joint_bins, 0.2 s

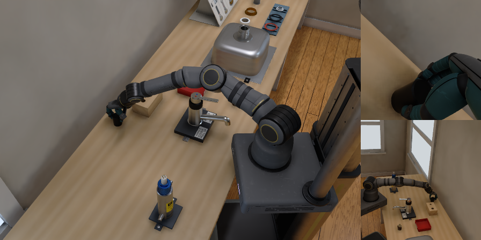R joints -132 -77 -133 57 -79 33 43, 632 -278 33, -1 0 -100, 86 -51 0, 30, tips 12 15 104, 18 58 105, 3 57 105. Torso joints 538. Base. Camera 397 707 1138, -2 -66 -75, -100 3 1

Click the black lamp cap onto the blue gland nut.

128 129 128 129 128 128 129 48 128 128 128 128 127 128 128 128 128 128 128 128 128
